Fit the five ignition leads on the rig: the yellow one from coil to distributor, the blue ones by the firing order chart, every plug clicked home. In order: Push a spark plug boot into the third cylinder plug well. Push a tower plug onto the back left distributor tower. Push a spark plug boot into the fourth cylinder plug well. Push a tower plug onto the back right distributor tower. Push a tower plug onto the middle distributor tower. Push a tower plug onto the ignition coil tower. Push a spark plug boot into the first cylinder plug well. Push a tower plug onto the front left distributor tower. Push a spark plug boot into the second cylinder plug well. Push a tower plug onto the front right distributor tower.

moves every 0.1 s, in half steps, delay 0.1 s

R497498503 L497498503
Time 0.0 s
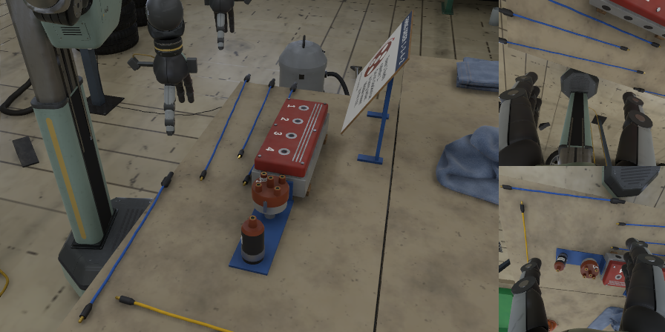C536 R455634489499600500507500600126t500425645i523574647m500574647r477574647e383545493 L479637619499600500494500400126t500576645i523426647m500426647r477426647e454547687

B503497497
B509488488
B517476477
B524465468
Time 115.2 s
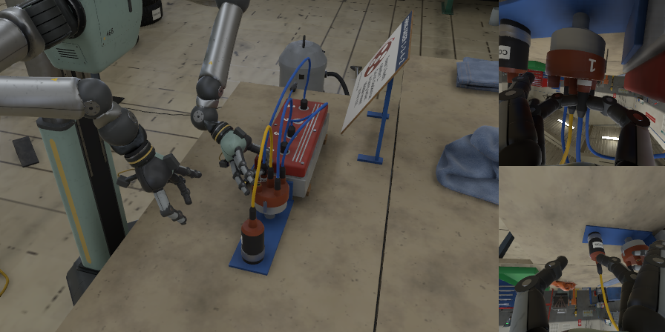C536 R461670445547588496509500600045t500468645i523600631m500531647r477600631e356594437 L510686499571541443561503579009t500515627i523423645m500489630r477423645e489599591

L497524503
L498516506
L498508506
L498500504502500501500
L500496504
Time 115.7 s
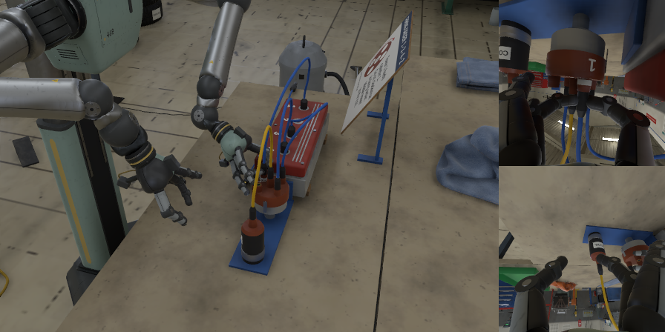C536 R462671445547588496509500600045t500468645i523600631m500531647r477600631e356594437 L509686499571542443562503579008t500515627i523423645m500489630r477423645e489599592

L500494504
hold
hold
L500498504t500490495m500518489
L500500504t500499499m500503499
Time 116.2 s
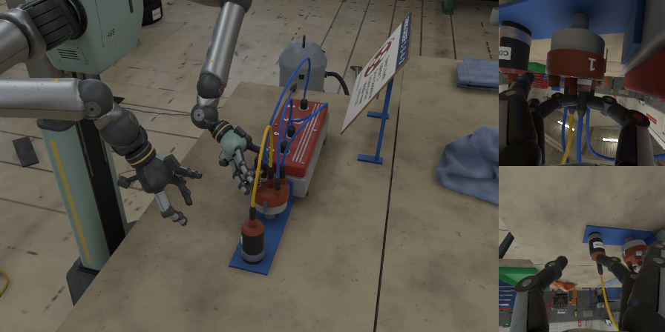C536 R462670445547588496509500600045t500468645i523600631m500531647r477600631e355594437 L509686499570543443562503579008t500515627i523423645m500489630r477423645e489599593

Lt500501500m500501500
L498500506m500500499
L488490514t500501500m500500499
L475480529t500501499m500500499
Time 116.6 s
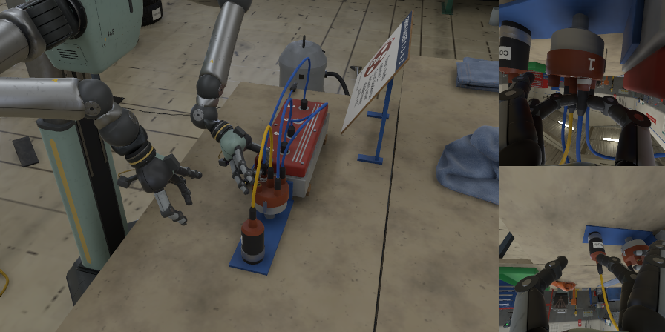C536 R462670445547588496509500600045t500468645i523600631m500531647r477600631e355594437 L509686499571542443561503579012t500516628i523423645m500487631r477423645e489599593

L474474554506502502500t500505500m500497499
L479476578512506503500t500508501i500488494m500491500r500488494e523472555
L492478589517508505500t500511501i500486492m500488500r500486492e526460563
L503486588523510507500t500512501i500483490m500488500r500486492
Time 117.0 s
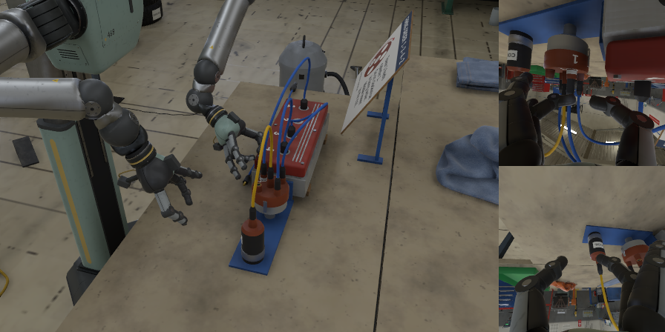C536 R462670445547588496509500600045t500468645i523600631m500531647r477600631e355594437 L504681512568547444564499577022t500521628i523417643m500482631r477417643e494596602

L507492572521510506500t500512503i500485490m500489500r500487491
L507494552516506504500t500508502i500489492r500490493
L504496528t500504501i500493495r500491494
L501500509t500501500r500494495
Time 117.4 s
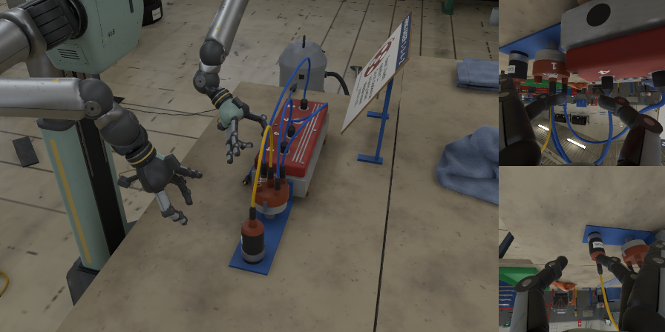C536 R462670445547588496509500600045t500468645i523600631m500531647r477600631e355594437 L506680526563557447568492573045t500533630i523400631m500470631r477403633e498588614

L499500502500500500500t500500499i500497497
Li500498498
hold
L498498504
hold
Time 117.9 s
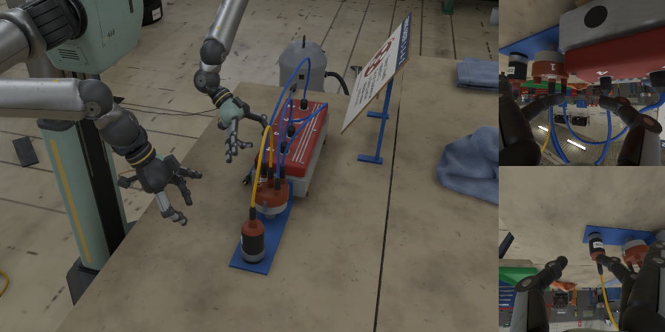C536 R462670445547588496509500600045t500468645i523600631m500531647r477600631e355594437 L506680526563557447568492573046t500533629i523397629m500469631r477398629e498587615

L498498504
hold
L498498504
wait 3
Lt500501502m500498502
Lt500510511m500489510
Lt500525517m500474516
Lt500532515m500468514
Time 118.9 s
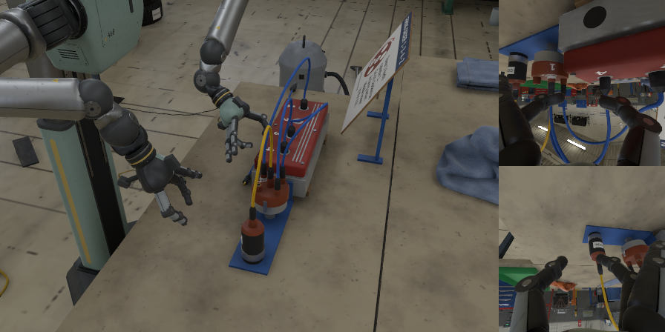C536 R462670445547588496509500600045t500468645i523600631m500531647r477600631e355594437 L506680527563557447568492573052t500535632i523397629m500466634r477398629e498587615

Lt500530508m500473507
Lt500519501m500481500
Lt500513498m500490499
hold
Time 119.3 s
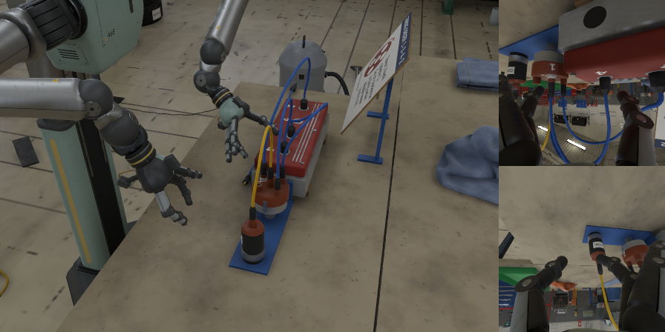C536 R462670445547588496509500600045t500468645i523600631m500531647r477600631e355594437 L506680527563557447568492573121t500569647i523397629m500431647r477398629e498587615

Lt500504499
L502496516504502502500t500495499m500505500e500484504
L508496540512506503500t500490500m500509500e501468524
L516494571521510506500t500488500m500511500e509468564
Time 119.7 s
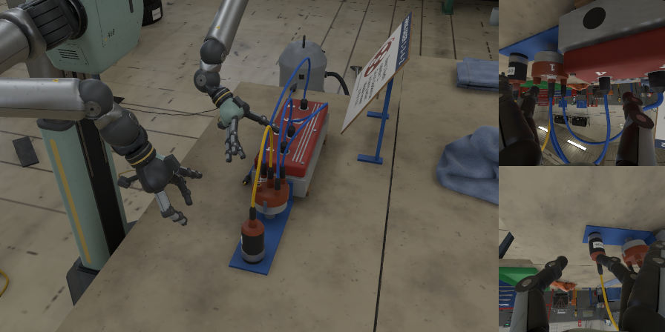C536 R462670445547588496509500600045t500468645i523600631m500531647r477600631e355594437 L506680528562558448569491572126t500574645i523397629m500427647r477398629e498586615

L524492600529512509500t500490500m500511500e509478610
L530492618533516509500t500492500m500510500e505484627
L530494622535516510500t500493500m500511500e494490627
L531496620537516511500t500494500m500511500e485484611
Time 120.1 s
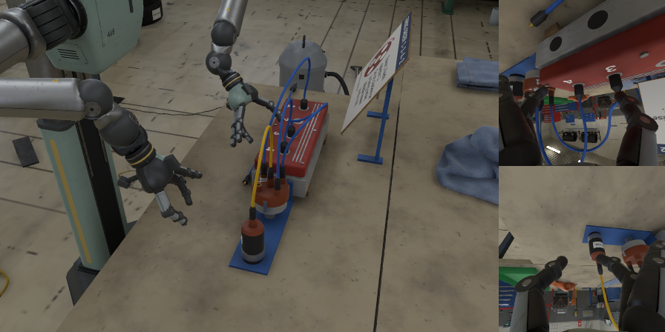C536 R462670445547588496509500600045t500468645i523600631m500531647r477600631e355594437 L512679550553573456577480561101t500560646i523397629m500442647r477398629e499580643

L530494618537516511500t500494499m500512500e480476591
L530494618537516511500t500494499m500512500e477484583
L530498618537514511500t500493499m500512500e476490575
L531502620537514511500t500492500m500512500e477494562
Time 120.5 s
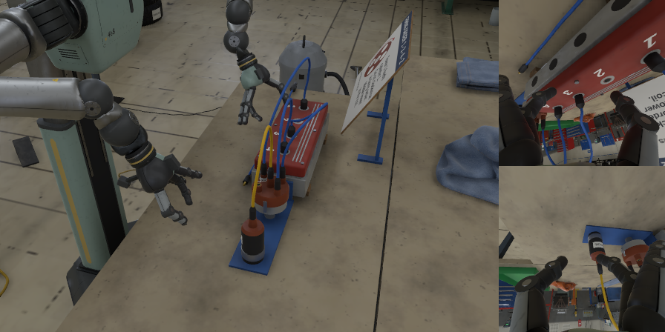C536 R462670445547588496509500600045t500468645i523600631m500531647r477600631e355594437 L517678573543585470585473546083t500554645i523397629m500454647r477398629e495577659

L531506620537516511500t500491500m500511500e479502552
L531510620537516511500t500491500m500505500e482506544
L530512618537514511500t500491500m500505500e486512533
L530516618537514511500t500491500e490514524
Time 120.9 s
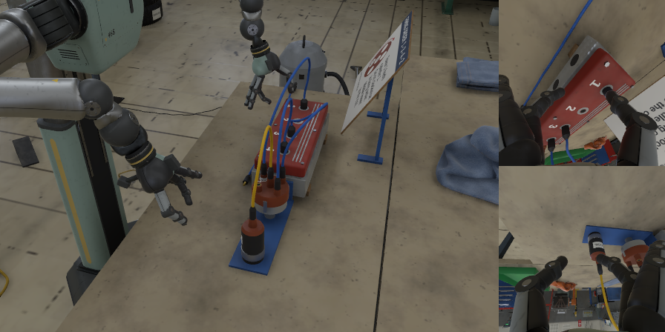C536 R462670445547588496509500600045t500468645i523600631m500531647r477600631e355594437 L523680599533594489591471528062t500546645i523397629m500466647r477398629e490577672

L530520618537516511500t500490500e494510515
L529520615536516508500t500497500m500506499e498502504
L529524615536514508500t500487498i500504504m500522494r500503503e502498496
L528524617537514511500t500498500i500500501m500499500r500499500
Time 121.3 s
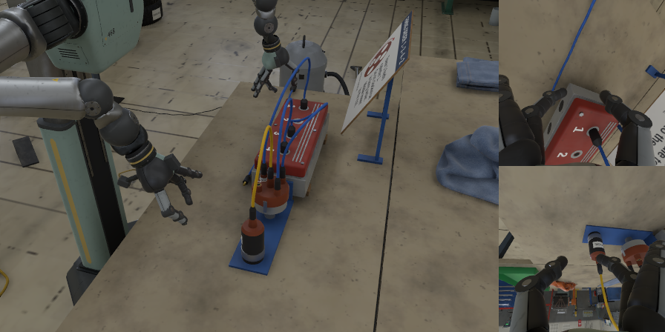C536 R462670445547588496509500600045t500468645i523600631m500531647r477600631e355594437 L530684625526596510596473509050t500537645i523397629m500470647r477398629e488579677

L528524617537516511500t500497500m500498501
L527526615537516509500m500488503
L527526615536516508500i500499499m500494501e506528496
L526528612535516510500e510536491
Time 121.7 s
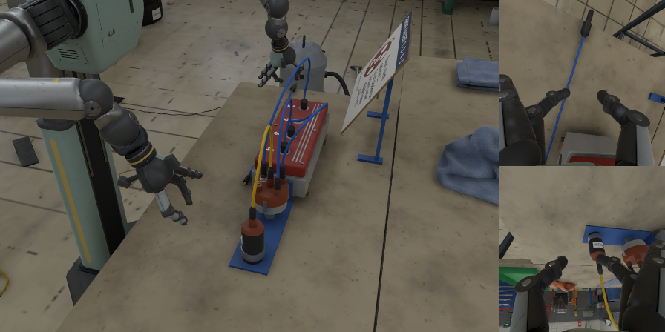C536 R462670445547588496509500600045t500468645i523600631m500531647r477600631e355594437 L536690650521592533598481491042t500533645i523399630m500473646r477398630e488580676

L527532615537516509500e512540487
L526540606536516508500i500498498e512550486
Re506498496 L521552593531514508500e510564487
L514554566524510505500e509560484
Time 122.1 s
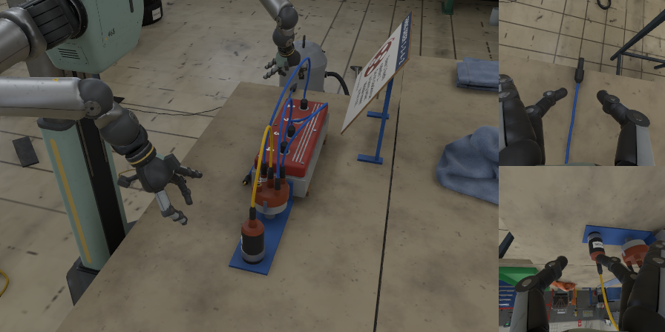C536 R462670445547588496509500600045t500468645i523600631m500531647r477600631e355594437 L543698678519581556596495474046t500533645i523399631m500469647r477399630e490593674

L504548532516506502500e508552481
L500530506509504499500e503540486
L498512499e500520494
Le502504496
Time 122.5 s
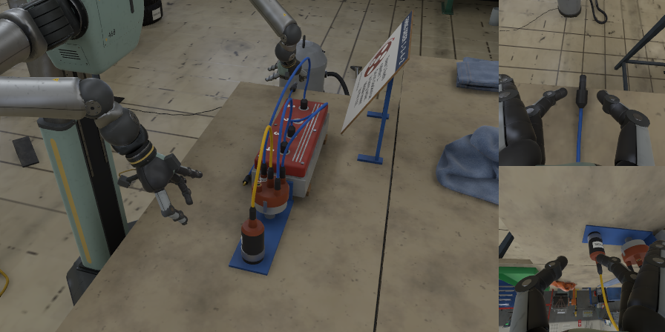C536 R462670445547588496509500600045t500468645i523600631m500531647r477600631e355594437 L544707684520575563595500470046t500533645i523399631m500469647r477399630e491600672

hold
hold
hold
hold
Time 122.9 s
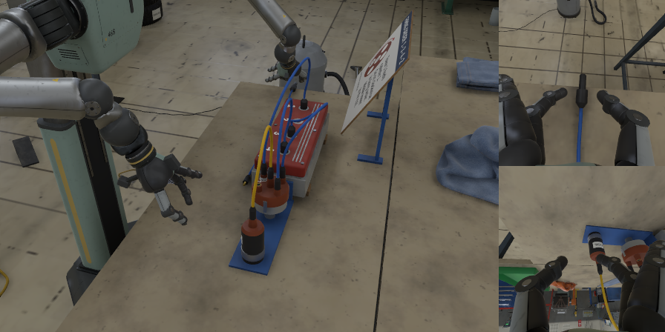C536 R462670445547588496509500600045t500468645i523600631m500531647r477600631e355594437 L544707684521575563595500469046t500533645i523399631m500469647r477399630e491601672

hold
L498500499
hold
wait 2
L498508499t500497500i500498498m500504500
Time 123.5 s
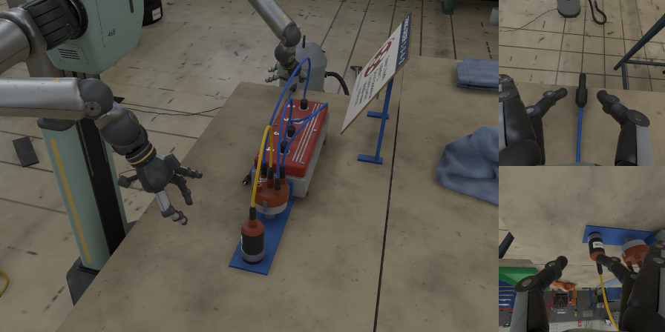C536 R462670445547588496509500600045t500468645i523600631m500531647r477600631e355594437 L544707684521575563595500469046t500533645i523399631m500469647r477399630e491601672

L497516497t500495500m500505500
L498524495m500505500
L500526494t500495500m500505500
L500528496t500495500m500505500
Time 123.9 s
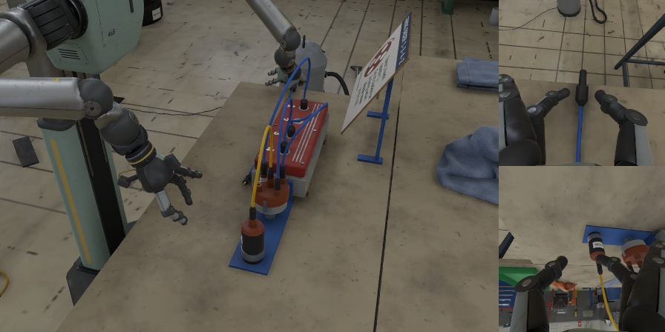C536 R462670445547588496509500600045t500468645i523600631m500531647r477600631e355594437 L544711683520575563595500469038t500529645i523400631m500474647r477399630e492603670

L496528498t500495500m500505500
L496520498t500495500m500505500e499528493
L497512501t500495500m500505500e496526498
L497506503500498500500t500495500m500505500
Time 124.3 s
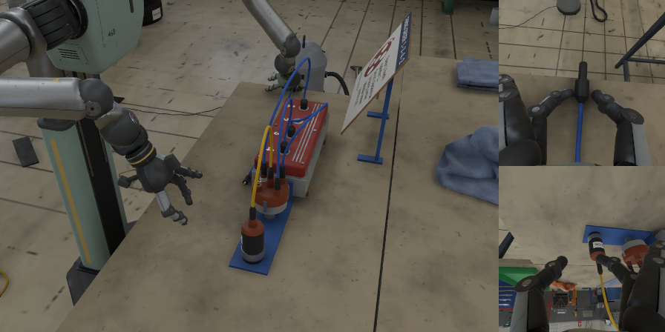C536 R462670445547588496509500600045t500468645i523600631m500531647r477600631e355594437 L544717682520575563595500470027t500524645i523400631m500480647r477399630e492607668

Lt500495500m500505500
L497502501500500500500t500495500m500505500
Lt500495500m500503500
Lt500494498i500498498m500510496
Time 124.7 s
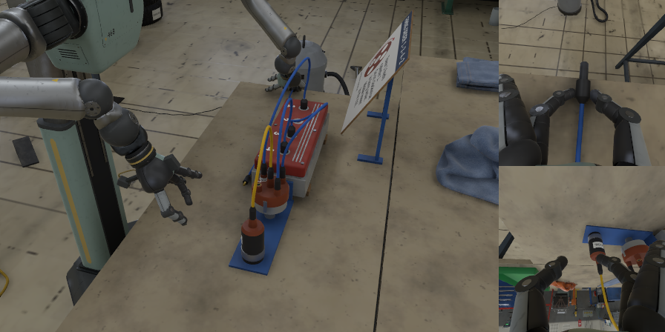C536 R462670445547588496509500600045t500468645i523600631m500531647r477600631e355594437 L544717682520574564595500470020t500521645i523400631m500483647r477398630e491609668

Lt500481492i500501500m500529485r500502502
Lt500471484i500504503m500543471r500505504
Lt500468482i500506505m500544468r500508507
Lt500468482i500505504m500543469
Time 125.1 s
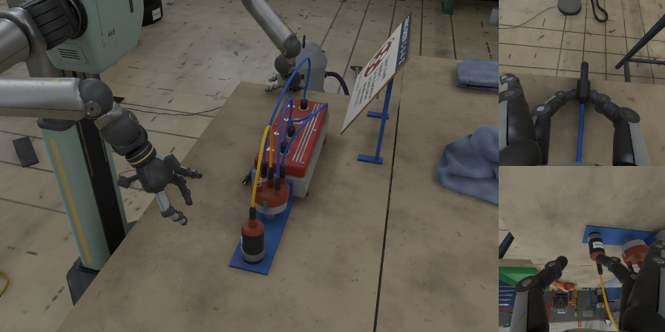C536 R462670445547588496509500600045t500468645i523600631m500531647r477600631e355594437 L544717682520574564595500470012t500518644i523405636m500488645r477399631e491609668

L499502502t500470483i500503502m500541470r500506505
Lt500472485i500503502m500541471r500507506
L499496502
L500478500i500503502r500508506
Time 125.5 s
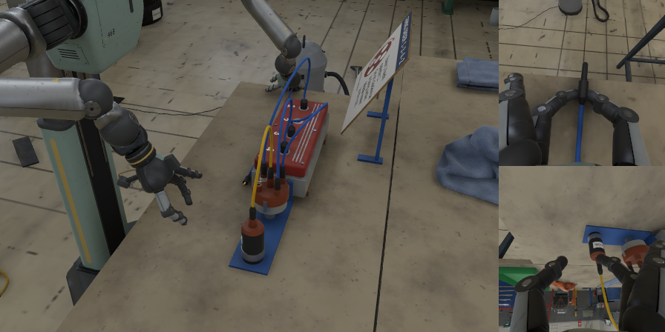C536 R462670445547588496509500600045t500468645i523600631m500531647r477600631e355594437 L544717682519575564595501470008t500515643i523410639m500489645r477400632e492609668

L497456490495498496500i500503502r500509507
L489436468484494496500t500475487m500538474r500506504
L482430443474490496500t500480491i500503502m500531482r500504502
L477436424469488496500t500486494i500503502m500524488r500503502
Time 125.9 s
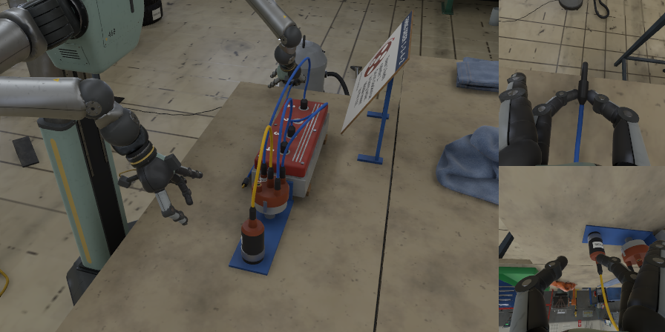C536 R462670445547588496509500600045t500468645i523600631m500531647r477600631e355594437 L543707677519579558596497473008t500515643i523413641m500489645r477412641e490603673

L474448414467486495500t500484493i500501501m500526486r500503502e494460515
Re505498498 L474458410467486497500t500481491i500499499m500531482r500503502e497458507
L472462409467486497500t500477489i500498498m500535478r500499499e497466507
L472464409467486497500t500474487m500539474e495468507
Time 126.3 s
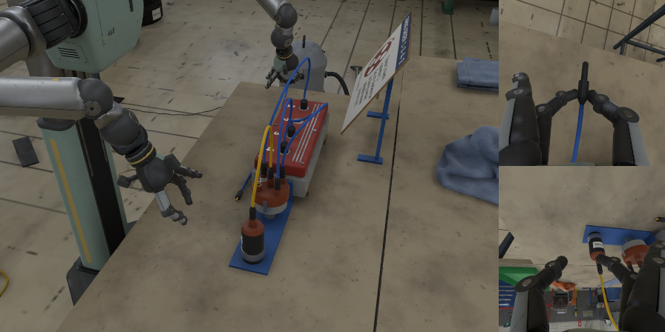C536 R462671445547588496509500600045t500468645i523600631m500531647r477600631e355594437 L536696655517591537598487486009t500516643i523416643m500489645r477415643e488592679

L472464409467486497500t500472484i500496497m500542469r500499499e495474507
L470466408465486496500r500502501e494486509
L470468408465486496500r500503502e490490513
L472466409465486496500m500541470r500503502
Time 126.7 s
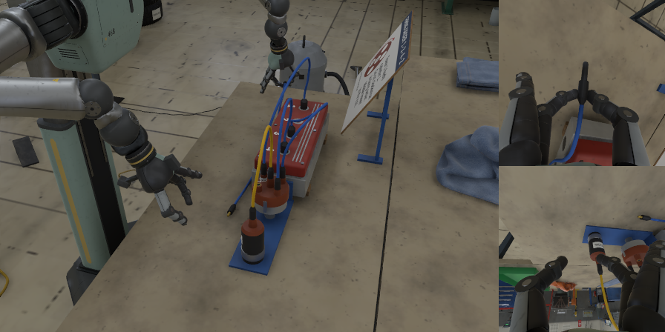C536 R462670445547588496509500600045t500468645i523600631m500531647r477600631e355594437 L531689637517597518599483499008t500515643i523417644m500489645r477415642e486589681

L472466409467486497500
L472466409467486497500t500475487m500538474r500501500
L470468408465486496500t500478489i500495497m500535477
L470468408465486496500t500483493m500529484
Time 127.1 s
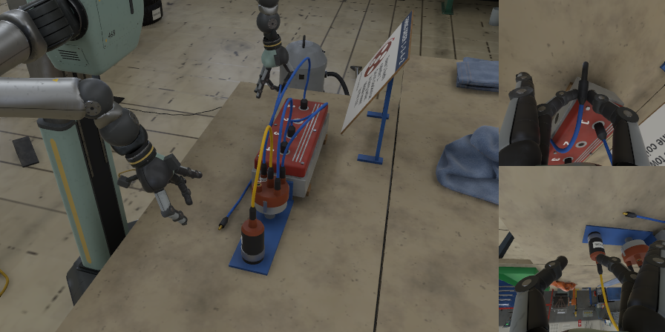C536 R462670445547588496509500600045t500468645i523600631m500531647r477600631e355595437 L525682614520598492597482516008t500515643i523416643m500489645r477417643e484588684

L470466408465488496500t500486494m500524487r500503501
L472468409465488495500t500487495m500522489r500504502
L472468409465486495500t500484493m500527485
L473466407465486496500t500480490m500531481r500503501
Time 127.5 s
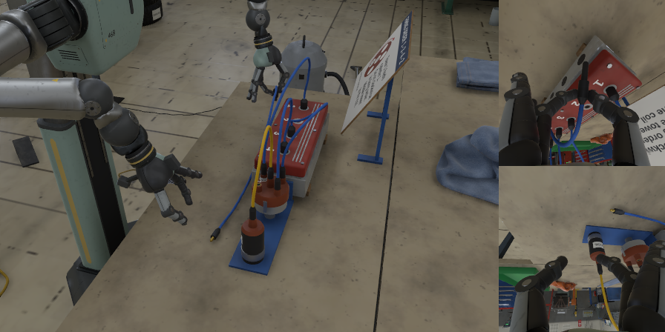C536 R462670445547588496509500600045t500468645i523600631m500531647r477600631e355595437 L520675595524593473594484529010t500516644i523413642m500488646r477420644e484589684

L479466409467488497500t500483492m500527485
L487464409465486496500t500484493m500525486r500502501
L504464422465486496500t500488495m500520490r500502501e506510490
L538472459465488495500t500485494m500525487r500501500
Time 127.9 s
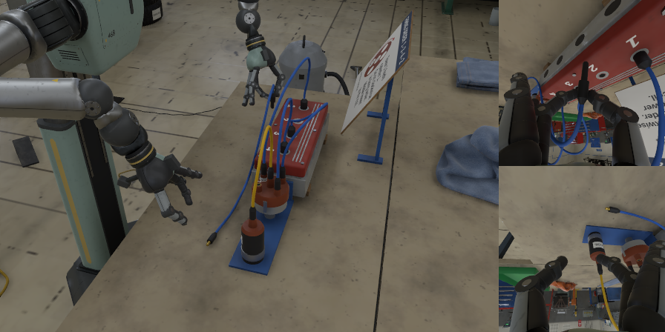C536 R462670445547588496509500600045t500468645i523600631m500531647r477600631e355595437 L517668575530583454590491542010t500516643i523413641m500488646r477422645e486592681

L572484499467488495500t500482492m500530483
L584502521469488496500t500479489m500534479r500499499
L579518523476490497500t500475487m500537475
L550526510486494497500t500473485m500540471r500499500
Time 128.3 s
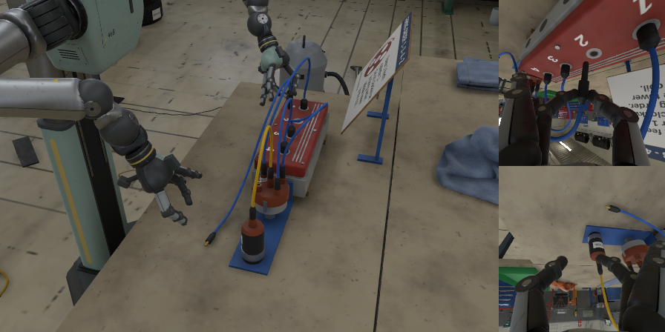C536 R462670445547588496509500600045t500468645i523600631m500531647r477600631e355594437 L531666573537570439586499551010t500516643i523413641m500489645r477423645e483597686

L526524495493498497500t500472484m500542469
hold
L500502500t500478489m500536477r500502501
Lt500484493i500501500m500528484r500505502
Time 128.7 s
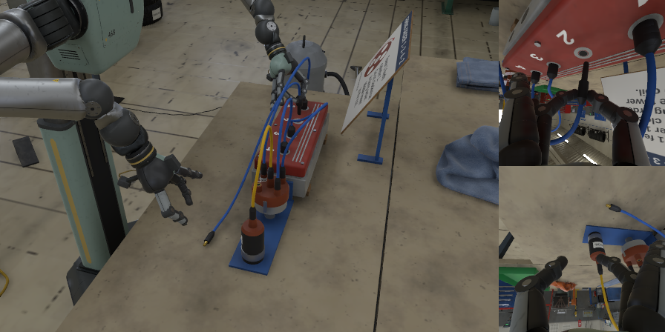C536 R462670445547588496509500600045t500468645i523600631m500531647r477600631e355594437 L537670572539567437585500553008t500515643i523413641m500489645r477422645e482601686

Lt500490496m500520490
Li500499499r500501500
Lr500498499
L497500501
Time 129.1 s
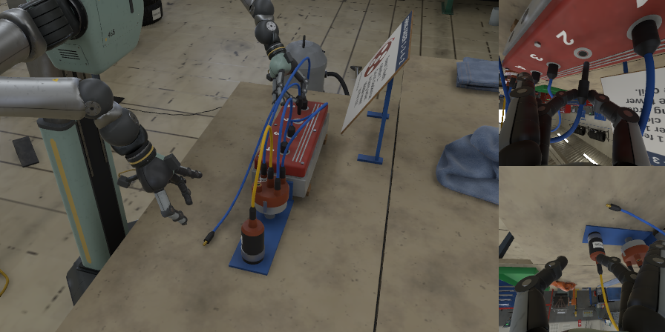C536 R462670445547588496509500600045t500468645i523600631m500531647r477600631e355594437 L537670572539567437585500553010t500516643i523418644m500488646r477426647e482601686

L496506498495500502500
L497514497490500504500
L498520499488500504500
L498520499490500503500t500487495i500494496r500498499
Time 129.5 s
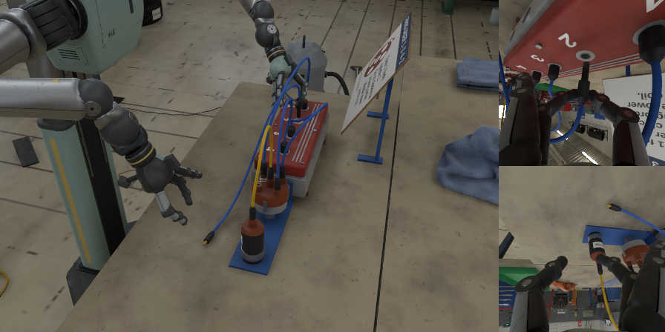C536 R462670445547588496509500600045t500468645i523600631m500531647r477600631e355594437 L537672571538564434585504553011t500517644i523418644m500488646r477424646e482603687

L499518502495500502500
L497512501
L497512501
L497510501
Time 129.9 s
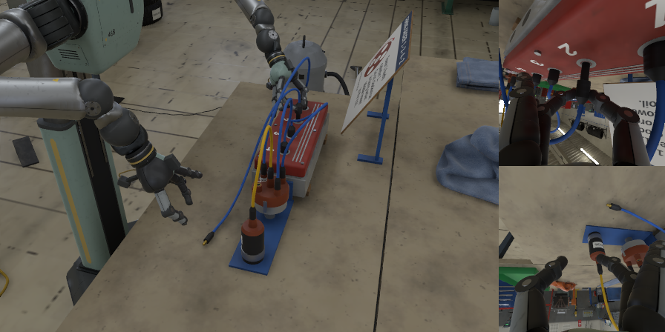C536 R462670445547588496509500600045t500468645i523600631m500531647r477600631e355594437 L537676571537563432585507552014t500517644i523417644m500486646r477423645e481605687

L497506501
Le504494495
Lt500483493m500529485
Lt500485494m500527486
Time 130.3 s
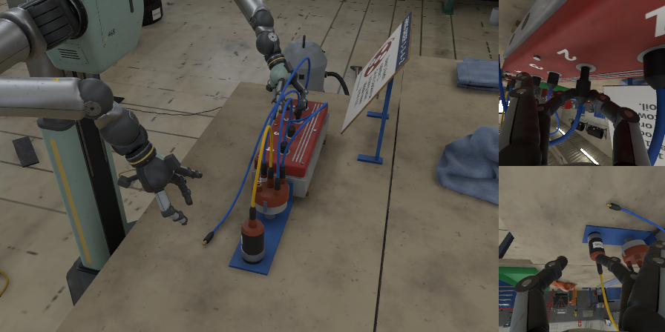C536 R462670445547588496509500600045t500468645i523600631m500531647r477600631e355594437 L536677571537563432585507552016t500518644i523417644m500485647r477422645e481605686

Lt500482493m500530484r500501501
L497504501t500483493m500529485
L499510502t500480491m500534481
L497518501t500476489m500538477
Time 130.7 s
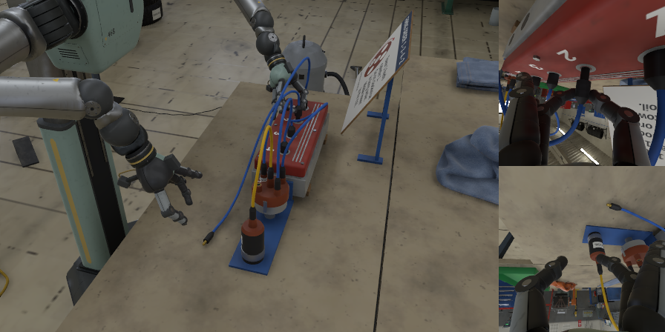C536 R462670445547588496509500600045t500468645i523600631m500531647r477600631e355594437 L537678571537563432585507552016t500518644i523417644m500485647r477423645e482605686

L497524501t500473486m500542472r500499500
L497532503t500471484m500545468
L497530501t500470483m500547466
L497538503t500471484
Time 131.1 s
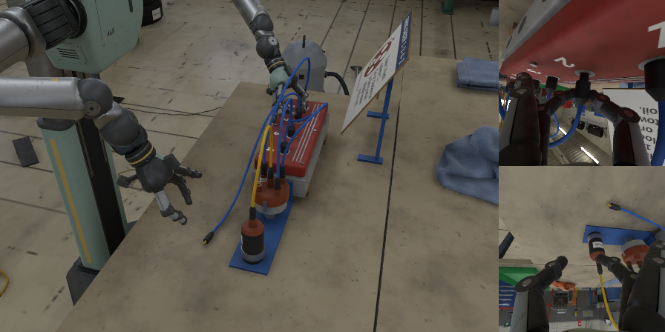C536 R461670445547588496509500600045t500468645i523600631m500531647r477600631e356594437 L537681571538561431585507552015t500517643i523417644m500485646r477422645e482607685

L497544503t500470484m500546467r500500499
L497546501
L497532501
hold
